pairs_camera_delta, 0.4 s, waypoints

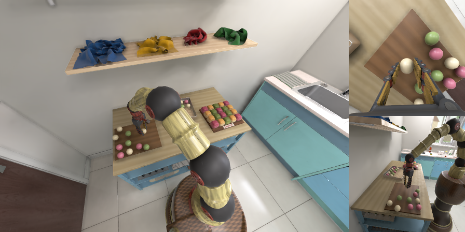R -249 116 933, 0 64 77, -42 69 -58, 42. Base. Camera 1742, 0 -64 -77

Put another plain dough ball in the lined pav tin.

position x=+119 y=-67 z=+53 rotation rx=+0.0 ry=+0.1 rz=+0.0 grip=-1 | base forward=+0 left=+0 turn_left=+0.0
